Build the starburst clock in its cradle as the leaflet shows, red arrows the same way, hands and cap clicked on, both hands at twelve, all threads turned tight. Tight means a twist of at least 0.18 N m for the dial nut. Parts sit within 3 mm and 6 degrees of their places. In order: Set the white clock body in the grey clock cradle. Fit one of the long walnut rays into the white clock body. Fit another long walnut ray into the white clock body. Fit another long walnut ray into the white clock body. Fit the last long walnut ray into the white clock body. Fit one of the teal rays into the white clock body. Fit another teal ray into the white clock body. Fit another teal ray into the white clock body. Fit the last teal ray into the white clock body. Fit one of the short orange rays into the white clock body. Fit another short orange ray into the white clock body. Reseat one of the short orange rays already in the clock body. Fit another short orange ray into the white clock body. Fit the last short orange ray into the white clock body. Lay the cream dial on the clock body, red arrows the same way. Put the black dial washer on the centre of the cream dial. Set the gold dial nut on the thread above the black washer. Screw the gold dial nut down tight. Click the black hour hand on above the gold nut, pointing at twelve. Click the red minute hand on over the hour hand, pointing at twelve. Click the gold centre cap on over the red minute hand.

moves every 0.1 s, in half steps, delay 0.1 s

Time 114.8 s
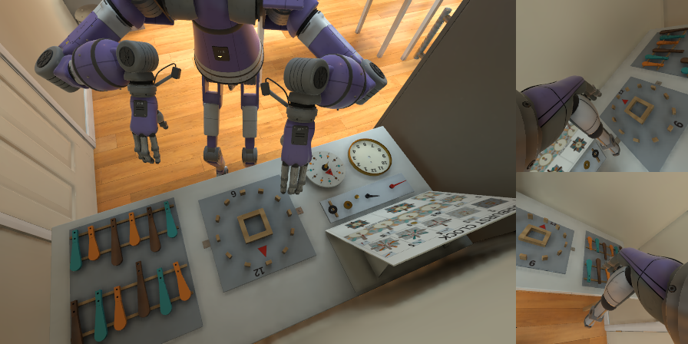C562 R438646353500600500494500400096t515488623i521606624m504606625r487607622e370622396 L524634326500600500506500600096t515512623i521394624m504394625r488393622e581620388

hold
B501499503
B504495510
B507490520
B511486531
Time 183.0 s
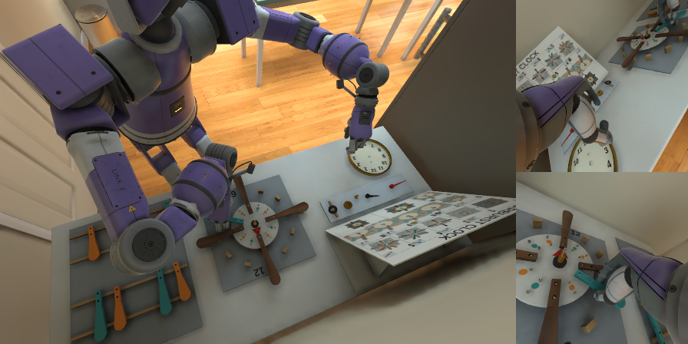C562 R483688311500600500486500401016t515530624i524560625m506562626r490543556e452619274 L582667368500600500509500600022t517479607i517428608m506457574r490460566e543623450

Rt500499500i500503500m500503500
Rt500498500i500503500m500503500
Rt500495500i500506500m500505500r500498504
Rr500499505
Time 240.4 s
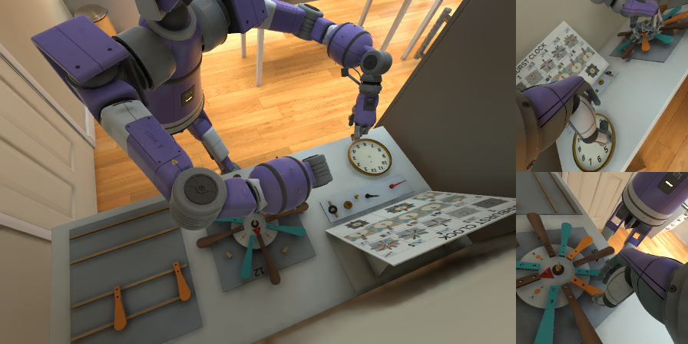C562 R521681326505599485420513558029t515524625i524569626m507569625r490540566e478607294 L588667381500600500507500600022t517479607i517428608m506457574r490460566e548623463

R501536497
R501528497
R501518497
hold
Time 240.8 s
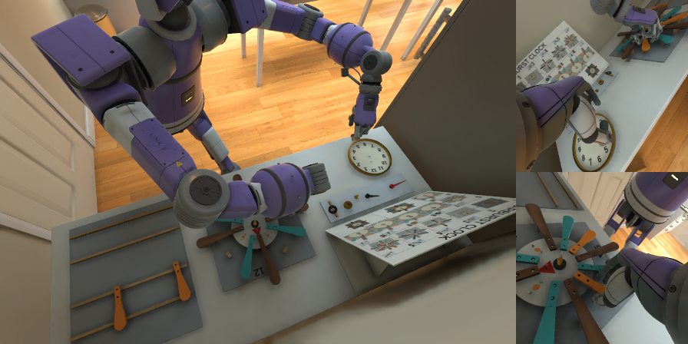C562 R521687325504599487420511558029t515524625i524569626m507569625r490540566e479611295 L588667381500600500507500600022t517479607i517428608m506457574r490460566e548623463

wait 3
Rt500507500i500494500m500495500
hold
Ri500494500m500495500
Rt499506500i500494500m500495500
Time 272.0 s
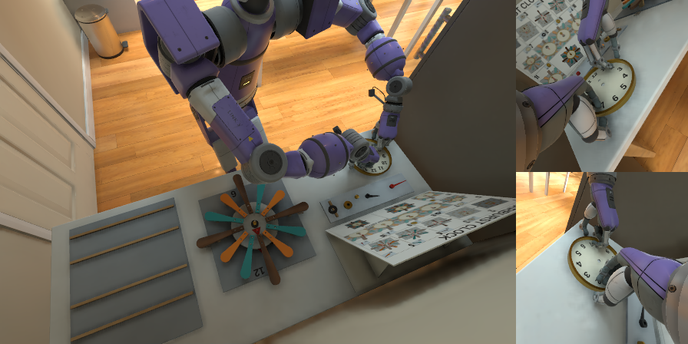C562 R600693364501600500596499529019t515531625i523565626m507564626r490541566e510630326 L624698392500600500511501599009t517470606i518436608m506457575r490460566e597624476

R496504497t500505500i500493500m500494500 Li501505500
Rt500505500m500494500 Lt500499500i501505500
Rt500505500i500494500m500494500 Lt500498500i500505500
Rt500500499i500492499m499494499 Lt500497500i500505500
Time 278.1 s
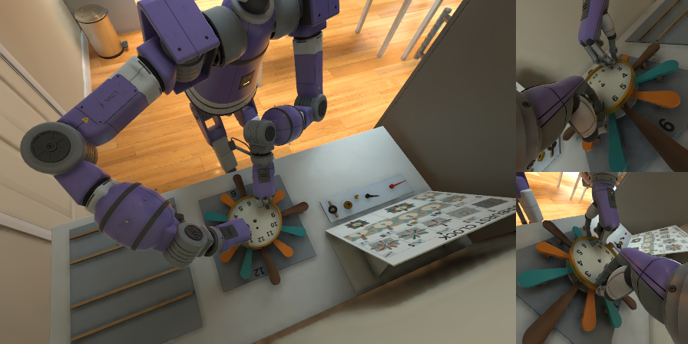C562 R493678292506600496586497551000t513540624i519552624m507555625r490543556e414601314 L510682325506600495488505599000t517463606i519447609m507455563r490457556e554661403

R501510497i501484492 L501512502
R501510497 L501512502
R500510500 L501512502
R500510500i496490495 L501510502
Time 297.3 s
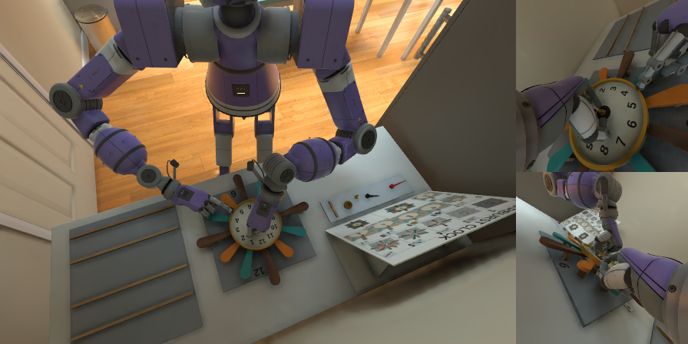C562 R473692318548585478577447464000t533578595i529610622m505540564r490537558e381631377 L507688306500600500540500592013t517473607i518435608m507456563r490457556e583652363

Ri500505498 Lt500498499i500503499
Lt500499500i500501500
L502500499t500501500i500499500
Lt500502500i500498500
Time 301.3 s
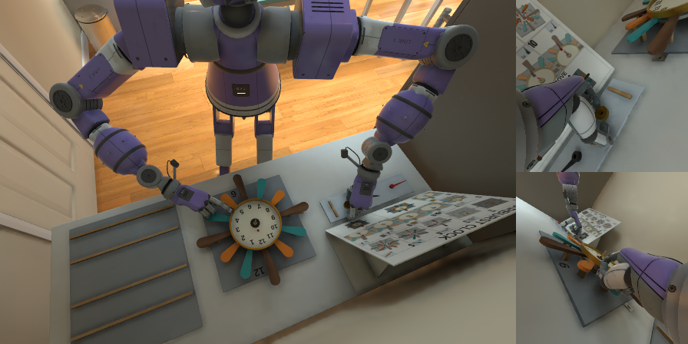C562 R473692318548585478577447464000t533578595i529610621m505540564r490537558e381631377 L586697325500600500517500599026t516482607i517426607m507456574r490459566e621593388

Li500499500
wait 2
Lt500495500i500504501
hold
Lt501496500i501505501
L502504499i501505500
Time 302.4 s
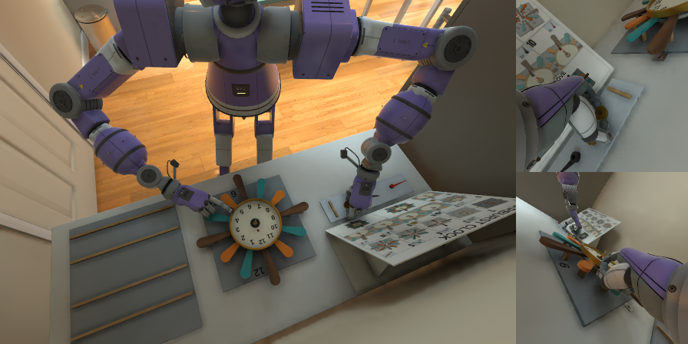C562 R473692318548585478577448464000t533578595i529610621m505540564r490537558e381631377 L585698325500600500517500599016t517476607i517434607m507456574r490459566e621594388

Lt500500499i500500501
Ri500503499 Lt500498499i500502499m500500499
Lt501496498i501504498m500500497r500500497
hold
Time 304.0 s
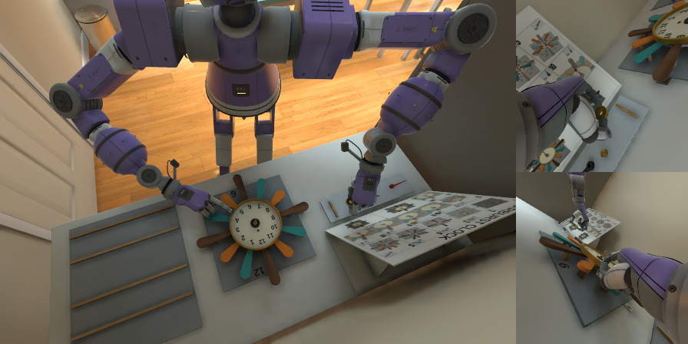C562 R473692318548585478577447464000t533578595i529610621m505540564r490537558e381631377 L579681320501600500510500599013t517473607i518435608m507455564r490458557e620586385

L422498458500476500500e487692530
L419496465500478500500
L405496464500478500500
L398498465500474500500
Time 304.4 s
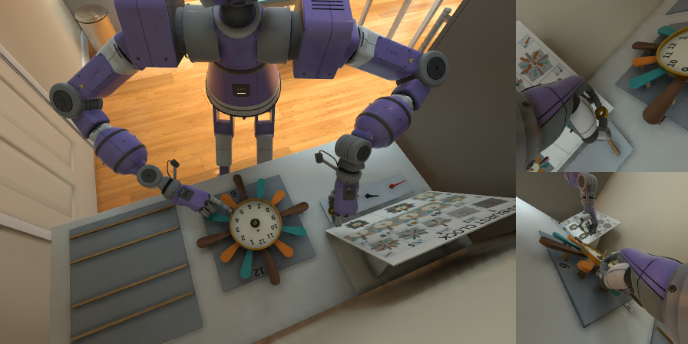C562 R473692318548585478577447464000t533578595i528610621m505540564r490537558e381631377 L561680311500600500494500600013t517473607i518435608m507455563r490457556e612627386

L390496470500472500500
Ri501503500 L388494479500470500500
L389492488500472500500e374582425
Ri501504499 L387490494500472500500e373560431
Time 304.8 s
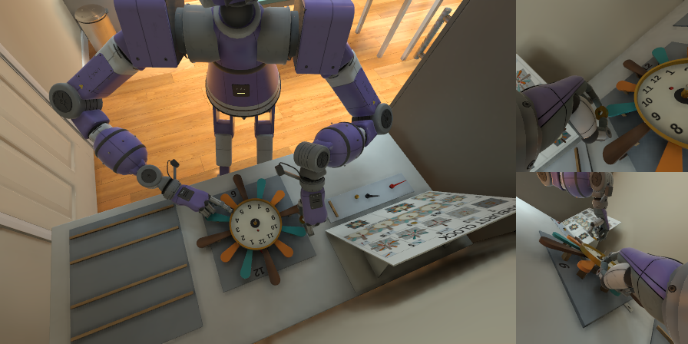C562 R473692318548585478577447464000t533578595i529609622m505540564r490537558e380631377 L536679306500600500473500596013t517473607i518435608m507455563r490457556e586653370

Ri501505498 L393492500500474500500e374544442
Ri501506498 L404496505500478500500e368546484
Ri500505498 L418500509500482500500e349556533
L441506510500486500500e381540541
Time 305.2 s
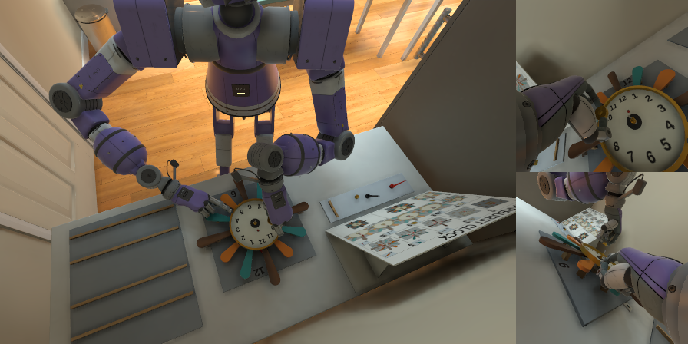C562 R473692318548585478577447464000t533578595i530610622m505540564r490537558e381631377 L513677306500600500456500590013t517473607i518435608m507455563r490457556e556664366

L464512506500490500500e436518524
L485510502
Ri500505497 L497504499
hold
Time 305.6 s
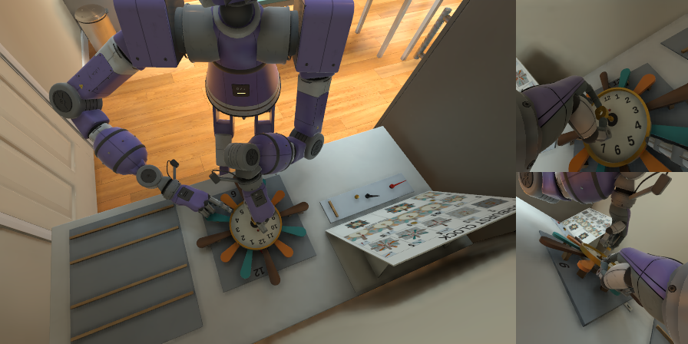C562 R473692318548585478577447464000t533578595i529610622m505540564r490537558e381631377 L506678307500600500450501587013t517473607i518435608m507455563r490457556e547666369

hold
Ri500504498
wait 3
L503506496
Ri500503499 L503510494
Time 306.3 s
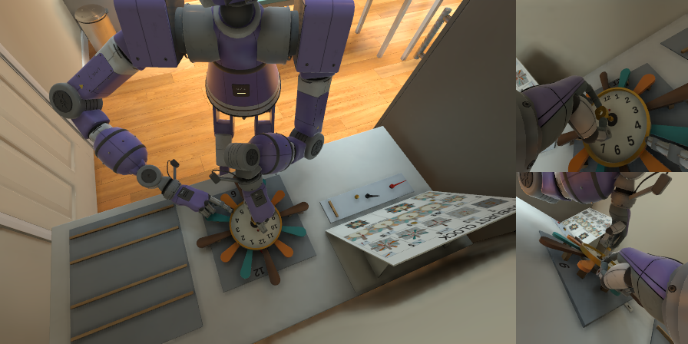C562 R473692318548585478577448464000t533578595i529610621m505540564r490537558e381631377 L506678307500600500450501587013t517473607i518435608m507455563r490457556e548666369

L503512496
L502512499
L502510499
L502510499
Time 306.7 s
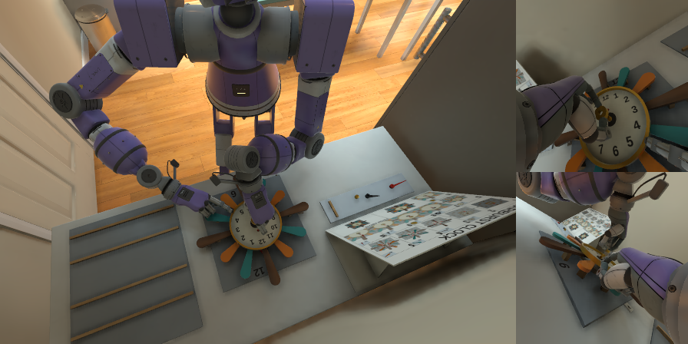C562 R473692318548585478577448464000t533578595i529610621m505540564r490537558e381631377 L506681306500600500450500587013t517473607i518435608m507455563r490457556e548666370

L504512498
L504512498
Ri500502500 L502510499
L502510499
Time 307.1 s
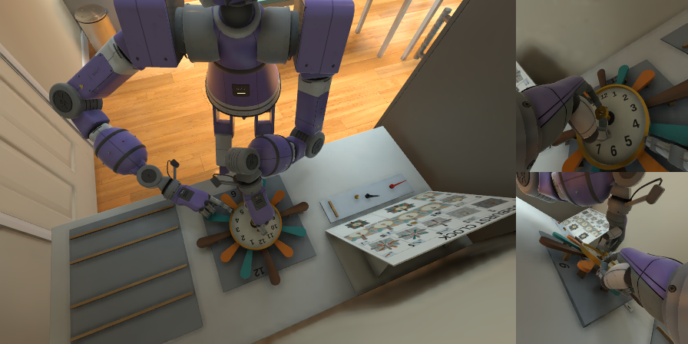C562 R473692318548585478577448464000t533578595i529610621m505540564r490537558e381631377 L507683306500600500450500587013t517473607i518435608m507455563r490457556e549666371

L502512499
Ri500503499 L502512499
L502512499
L502510499
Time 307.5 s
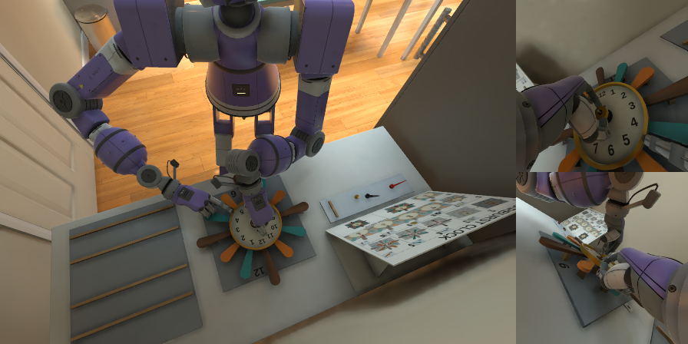C562 R473692318548585478577447464000t533578595i529609622m505540564r490537558e381631377 L506685307500600500450500587013t517473607i518435608m507455563r490457556e549667372

Ri500504499 L504510498
L504510498
hold
Ri500505498 L502500499
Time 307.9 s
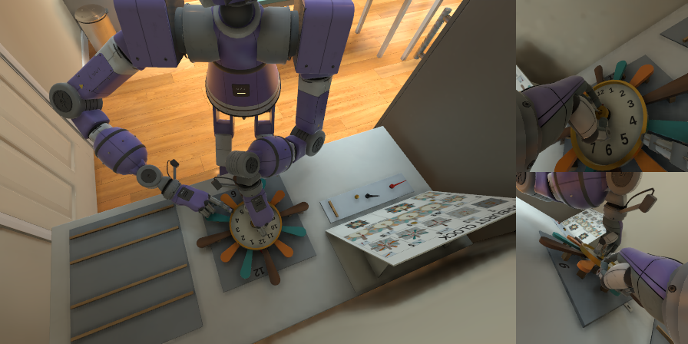C562 R473692318548585478577447464000t533578595i529610622m505540564r490537558e381631377 L507687307500600500450500587013t517473607i518435607m507455563r490457556e549667373

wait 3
Ri500505497
hold
L501500497500506500500t501496498i501507498
Ri500504498 L503502496500542500500t501492496i501510496
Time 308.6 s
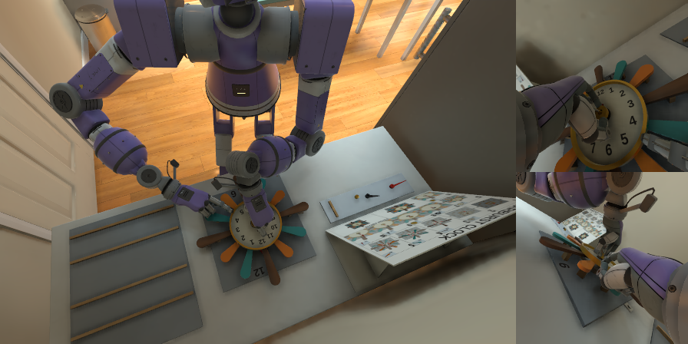C562 R473692318548585478577448464000t533578595i529610621m505540564r490537558e381631377 L507687307500600500452500588013t517473607i518435608m507455563r490457556e550667372

Ri500503499 L503502496501582502500t501490496i502512495
L504502498501600502500t500489495e613470490
Ri500503499 L503502496500604500500
L503502496500606500500m500500499
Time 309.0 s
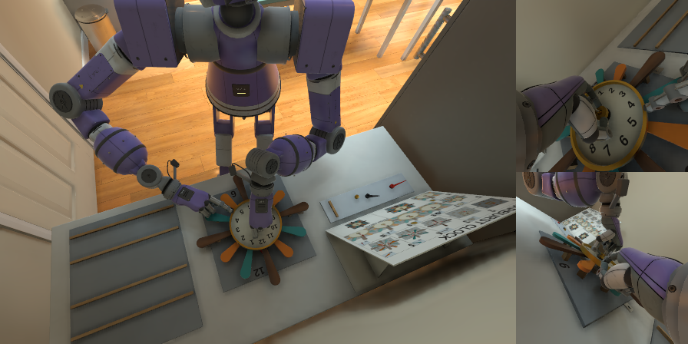C562 R473692318548585478577448464000t533578595i529610621m505540564r490537558e381631377 L506687306501600500518500598013t518473607i518435608m507455563r490457556e571661371

Ri500503499 L504502498501606502500
L504502498501604502500
L504502498501606502500
Ri500503500 L504502498501604502500
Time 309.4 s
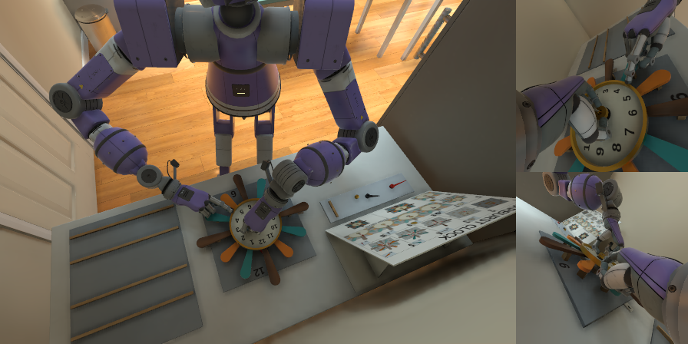C562 R473692318548585478577448464000t533578595i529610621m505540564r490537558e381631377 L506687306501600500582500557013t517473607i518435608m507455562r490457556e587648361

L504502498501604502500
Ri500502500 L504502498501602502500
Ri500503499 L504502498501604502500
L504502498500606500500
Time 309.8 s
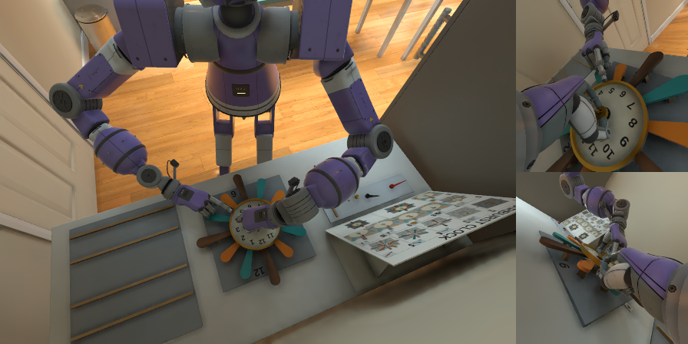C562 R473692318548585478577447464000t533578595i529610622m505540564r490537558e381631377 L506687306500600500598500482013t517473607i518435608m507455562r490457556e584640347

L504502498500606500500
L504502498502606499500
L504502498502604499500
L504502498500604500500
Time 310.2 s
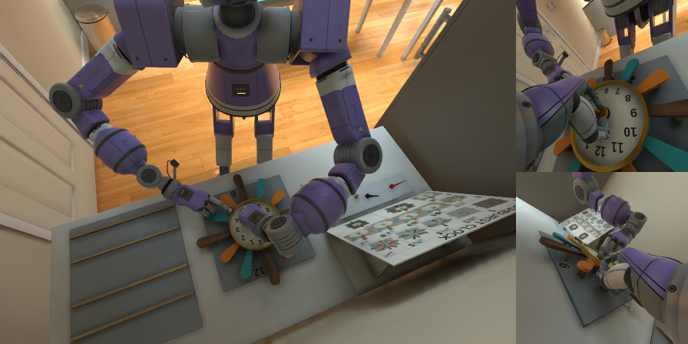C562 R473692318548585478577447464000t533578595i529610622m505540564r490537558e381631377 L506687306499600500557501418013t517473607i518435608m507455562r490457556e569636334

L502502499500606500500e428458448
Ri500504498 L502502499500604500500e437432443
L504502498500606500500e441422446
Ri500504498 L504502498499604498500e444430460
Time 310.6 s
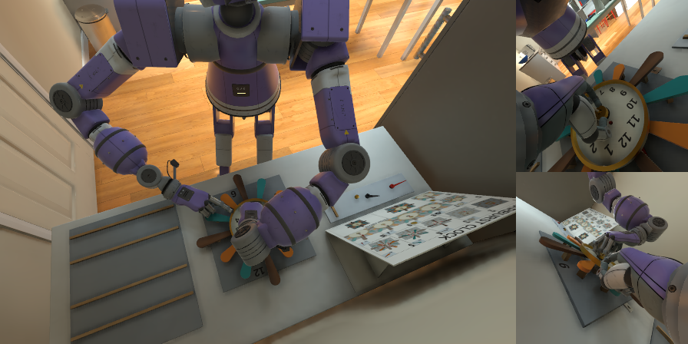C562 R473692318548585478577447464000t533578595i529610621m505540564r490537558e381631377 L506687307499600501482500402013t517473607i518435608m507455562r490457556e555624322

L504502498499606498500e449450473
L504502498500602500500e460458481
L504502498500598500500e469458485
L504502498500560500500
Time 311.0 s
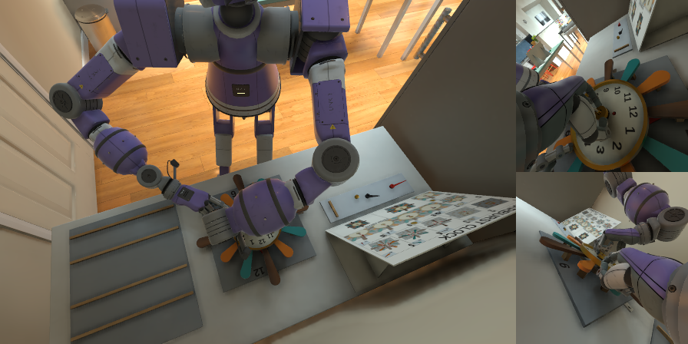C562 R473692318548585478577448464000t533578595i529610621m505540564r490537558e381631377 L506687307500600500419500441013t517473607i518435608m507455562r490457556e546613317

Ri500503499
hold
R507512496
hold
R508510498 Lt501492497i501510496
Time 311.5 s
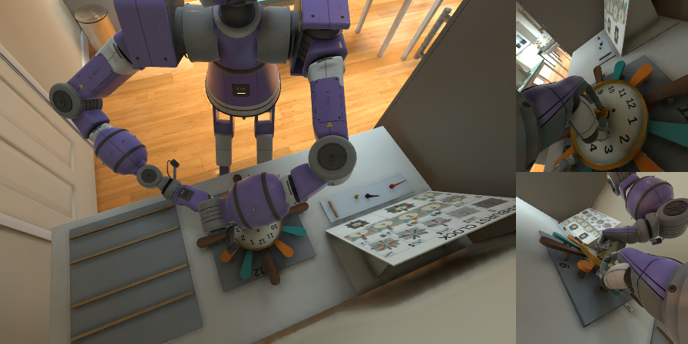C562 R473692318548585478577447464000t533578595i529610621m505540564r490537558e381631377 L506687307500600501414500450013t517473607i518435608m507455562r490457556e546612317

Ri500502500 Lt500497499i500504499
Lt500501500i500499500
Lt500502500
Lt500502500i500498500
Ri500504499 Lt500503500i500498500
R505512497 Lt500505500i500494500m500501502r500501501
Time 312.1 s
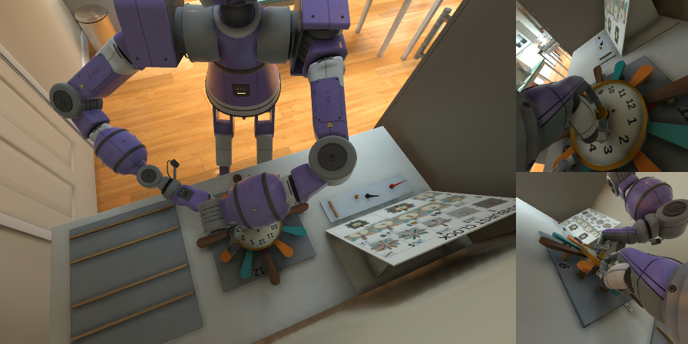C562 R473692318548585478577447464000t533578595i529609622m505540564r490537558e381631377 L506687307500600500414500449017t517475607i517433608m507455562r490457556e546612317

Ri500505498 Lt500503500m500501506r500501505
Ri500502499 Li499497499
R508510498 Lm500500506r500501506
Ri500504498 L502500499500494500500m499500506r500501505
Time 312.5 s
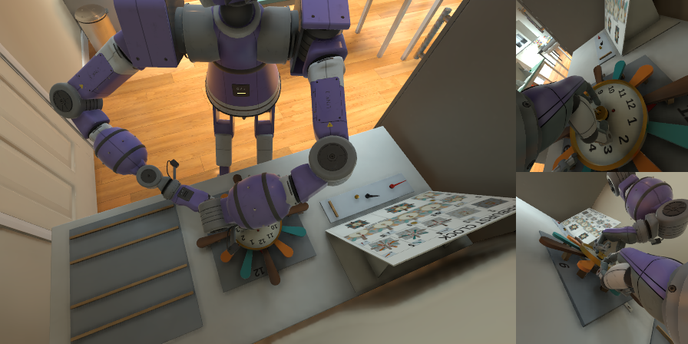C562 R473692318548585478577447465000t533578595i529609622m505540564r490537558e381631377 L506687307500600500414500449021t517478607i517428607m507456569r490459562e546612317

L501498497500456500500r500501504
L501498497500414500500t500500499m500500503
L502500499501398502500m500500502e536516507
L501502497501396502500
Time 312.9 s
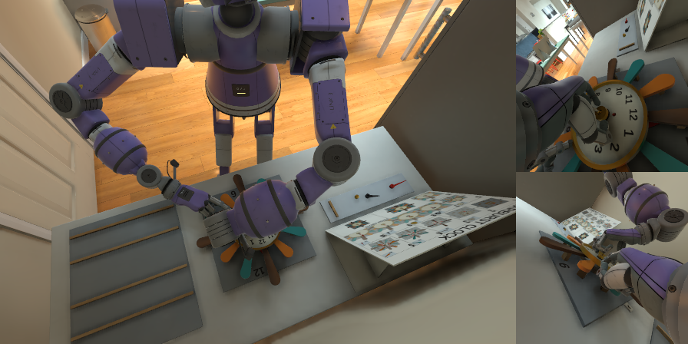C562 R473692318548585478577448464000t533578595i529610621m505540564r490537558e381631377 L506687307500600500452500412021t517478606i517428607m506456574r490460565e550615318

Ri500504498 L503502496500394500500
L503502496502390499500e574514518
L503500496501394502500
L503500496501394502500
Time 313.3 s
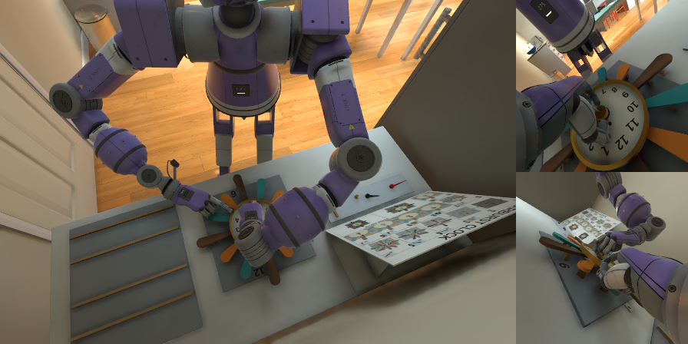C562 R473692318548585478577448464000t533578595i529610621m505540564r490537558e380631377 L506687306500600501531500405021t517478606i517428607m506456574r490460566e565619323

Ri500503499 L504500498500394500500e590504539
Ri500503499 L504502498500392500500
Ri500502500 L504502498498394501500
L504502500498394501500e579488548
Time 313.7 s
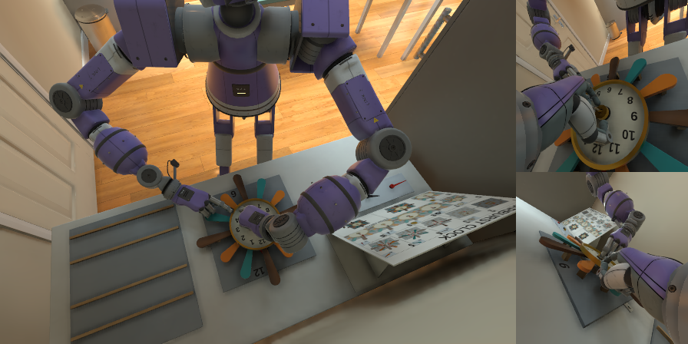C562 R473692318548585478577448464000t533578595i529610621m505540564r490537558e381631377 L506687306501600501590500456021t517478606i517428607m506456574r490460566e584619332

L504500500498402501500
Ri500504499 L503500501499412503500
L501500502499418503500e534528545
L501500502501418502500
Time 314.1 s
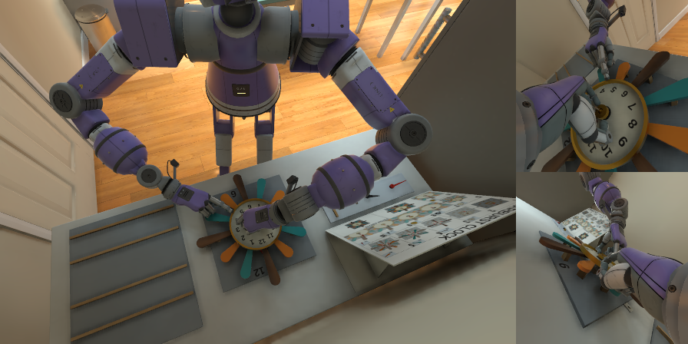C562 R473692318548585478577447464000t533578595i529610622m505540564r490537558e381631377 L506687306500600500597500524021t517478606i517428607m506456574r490460566e594620341

L504502500500416500500
L504502498500410500500
Ri501505498 L504502498500400500500
L504500498497394499500
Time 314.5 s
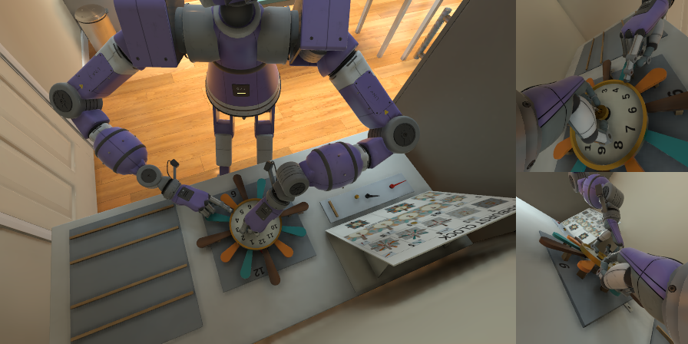C562 R473692318548585478577447464000t533578595i529609622m505540564r490537558e381631377 L507687306500600501560499580021t517478606i517428607m506456574r490460566e593632349

L502500499497390499500
L502500499499388498500e412574498
Ri500505497 L503502501501394497500
L501502502501422497500
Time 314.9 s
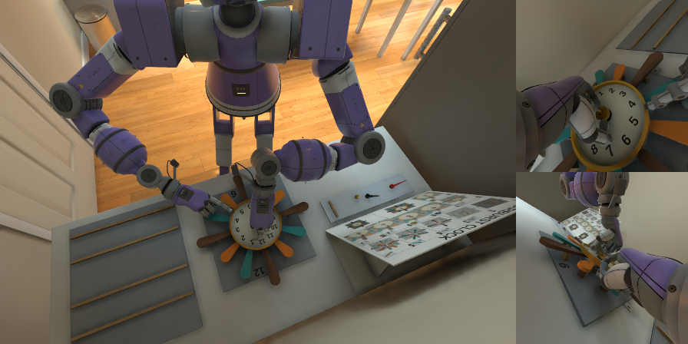C562 R473692318548585478577448464000t533578595i529610622m505540564r490537558e381631377 L507687306499600500482500598021t517478606i517428607m506456574r490460566e576647350

L501502502501458497500
Ri500503499 L501502502501476497500
Ri501505498 L501502502502480499500
Ri501505499 L500502500500480500500
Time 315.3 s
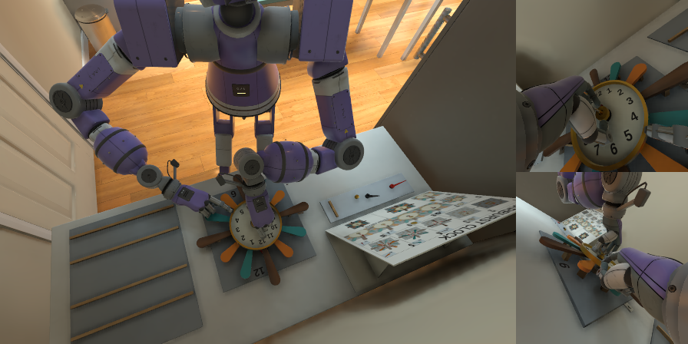C562 R473692318548585478577448464000t533578595i529610621m505540564r490537558e381631377 L507687307500600500459500591021t517478606i517428607m506456574r490460566e568652350

L502502499500482500500e483500489
Ri500504499 L502500499500482500500e489488476
L490498499501484502500e494456444
L490500499501484502500e500402400
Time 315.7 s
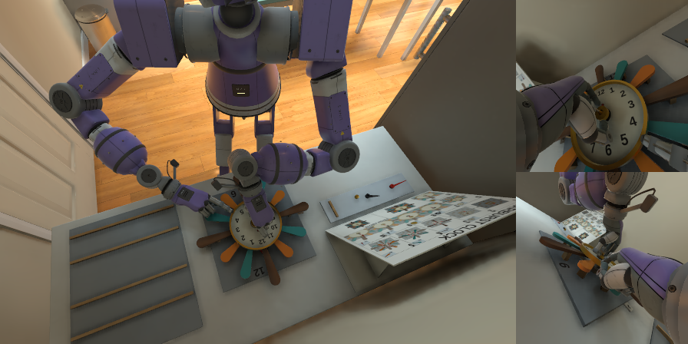C562 R473692318548585478577448464000t533578595i529610621m505540564r490537558e380631377 L505687307499600500447500585021t517478606i517428607m506456574r490460566e566648344

L510502497502478499500e500400409
L514502497501476497500e492444452
L507500501502486499500e491484484
hold
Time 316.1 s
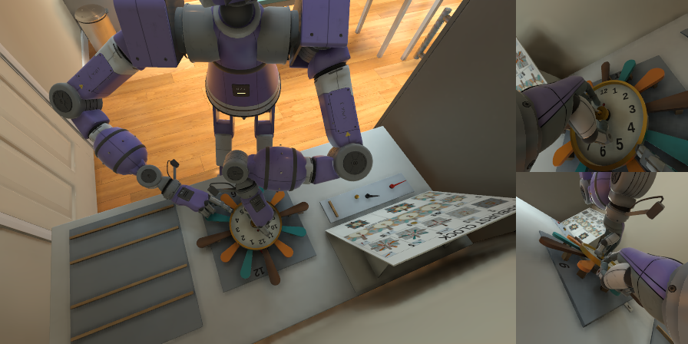C562 R473692318548585478577448464000t533578595i529610621m505540564r490537558e381631377 L507687307500600499435501576021t517478606i517428607m506456575r490460566e565635331

Ri500504499
L501502497
hold
hold
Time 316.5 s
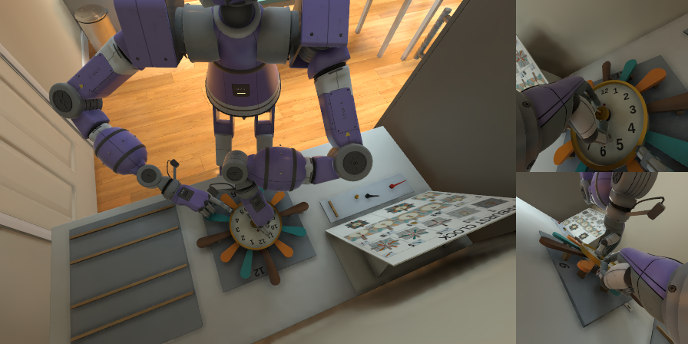C562 R473692318548585478577448464000t533578595i529610622m505540564r490537558e381631377 L507687307500600500435500576021t517478606i517428607m506456575r490460566e565635331

Ri501505498
hold
Ri501505497 Lt500499500i500501500
Ri500506497 Lt501495500i501505500
Ri500505498 L503500501
Li500505500
Lt500498500i500505500
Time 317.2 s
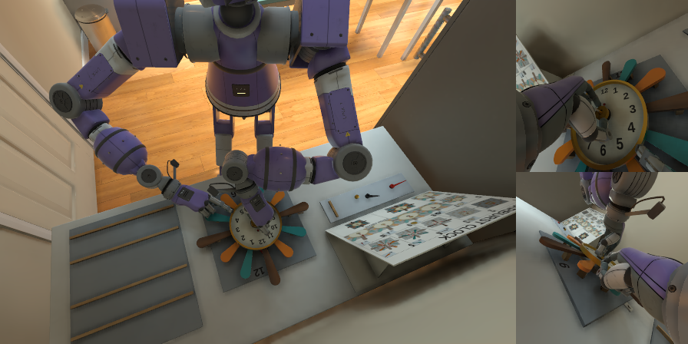C562 R473692318548585478577448464000t533578595i529610621m505540564r490537558e381631377 L507687307500600500435500576014t517474606i517433607m506456574r490460566e565635331

hold
Lt500501500i500500501
Lt500499499i501503498m500500499
Lt500494497i501507496m500500497r500500497
Lt501490496i502511494
L502500499500502500500i502510496m500500497r500500497
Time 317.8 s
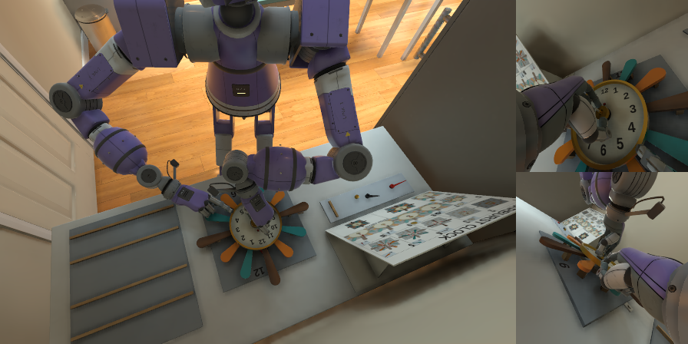C562 R473692318548585478577448464000t533578595i529610621m505540564r490537558e381631377 L507687307500600500435500576012t517473606i518435607m506456572r490460563e565635332

Ri500504498 L503502496500536500500t501489497i502512496m500500497r500500497
L503502496500580500500m500500497e564454497
L503502496500604500500t501489496i502512495m500500497r500500497
L503504496500608500500m500500497r500499497e589436513
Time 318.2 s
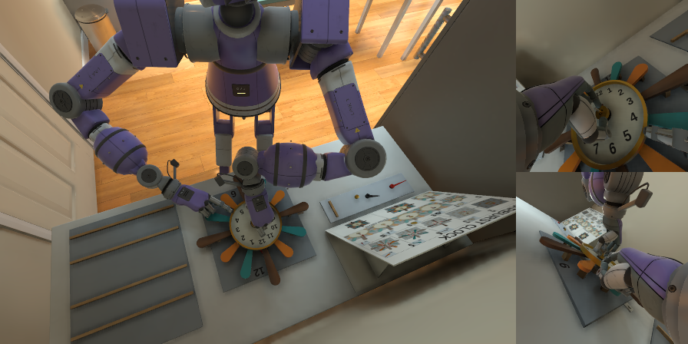C562 R473692318548585478577448464000t533578595i528610621m505540564r490537558e381631377 L507687307500600500479500598011t517472607i518436608m506456568r490460560e576627332

L503504496501608502500
Ri501504498 L501504497503610501500m500500497r500499498e572432519
L502504499500608500500
L500504500501608502500m500500497r500499498e527420494
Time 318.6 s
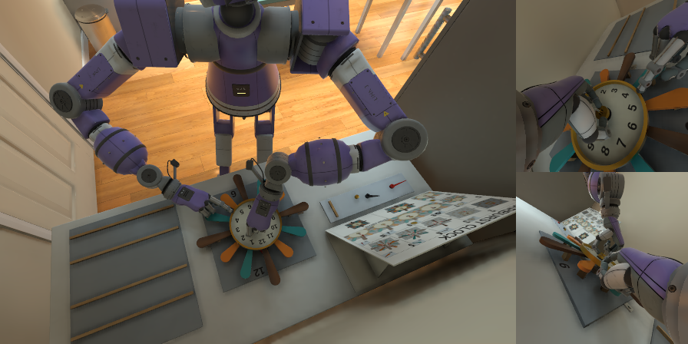C562 R473692318548585478577448464000t533578595i529610620m505540564r490537558e381631377 L507687306501600500556500583011t517472607i518436608m506456565r490458557e591613335

Ri501505499 L501504502501596502500
L499504503501580502500
L498504505501570502500m500499499r500499499
Ri500504499 L502504504503554501500e426404452
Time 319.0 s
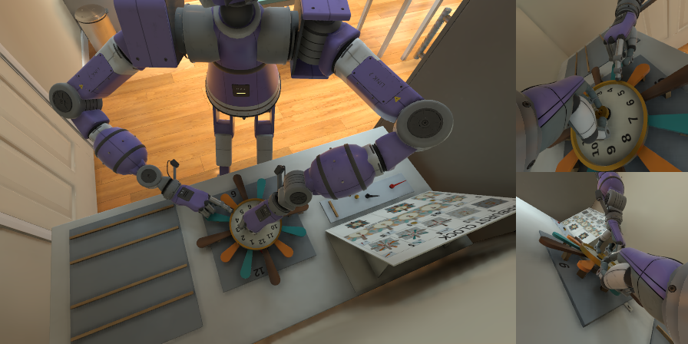C562 R473692318548585478577448464000t533578595i529610621m505540564r490537558e380631377 L506687306500600500595500533011t516472606i518435608m506456563r490457556e586592327

L503502501502532499500e446444473
L502502499498518501500e484490493
Ri499504498 L502504499498516501500
R508510498i500505498 L502502499500516500500
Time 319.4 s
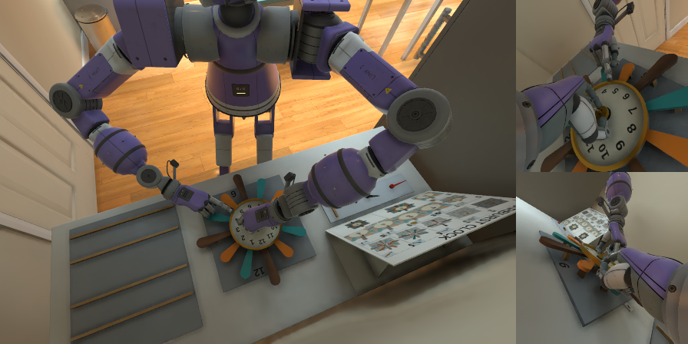C562 R473692318548585478577447464000t533578595i529610622m505540564r490537558e381631377 L506687306500600499599500514012t517472606i518435608m506455562r490457555e581588325

Ri500505498 L502502499502516499500
Ri500504498 L503502501502516499500
Ri500504498 L503502501501516502500e518538513
L503502501501516502500
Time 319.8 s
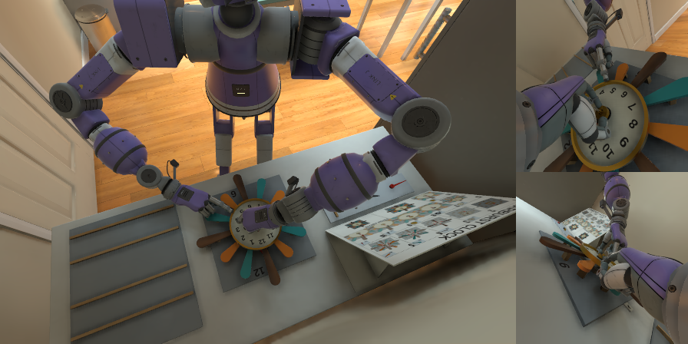C562 R473692318548585478577447464000t533578595i529610621m505540564r490537558e381631377 L506687306500600500600500502012t517472607i518435608m506455562r490457555e586596327

L503502501500516500500
L503502501500516500500e504528507
L503502501500518500500
L503502501500516500500
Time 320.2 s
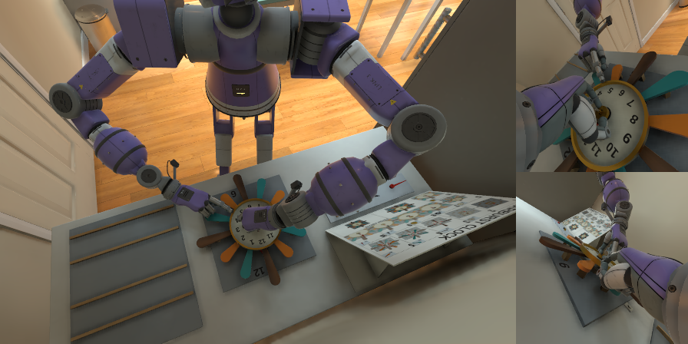C562 R473692318548585478577448464000t533578595i529610621m505540564r490537558e381631377 L506687306500600500599500490012t517472607i518435608m506455562r490457555e587601329

L503504501500528500500e497530504
L503504501500562500500
L503504501501594502500
L503504501501606502500e423524465
